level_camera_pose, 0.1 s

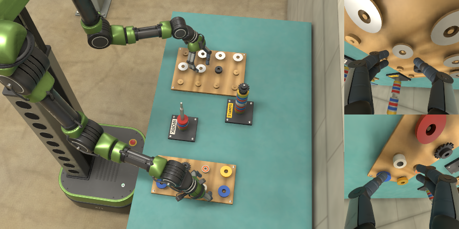R 34 1541 527, 29 88 37, -58 -14 80, 62, tips 0 -40 146, 12 39 147, -12 39 147. L 48 1566 1127, 19 88 -44, 80 12 58, 53, tips 0 35 145, 12 -35 146, -12 -36 146. Base. Camera 1604, -5 87 48, 100 6 0
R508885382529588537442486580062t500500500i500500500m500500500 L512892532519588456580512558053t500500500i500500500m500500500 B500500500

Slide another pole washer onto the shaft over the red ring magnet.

L512896532519588456580512558041t500496499i500503500m500503500
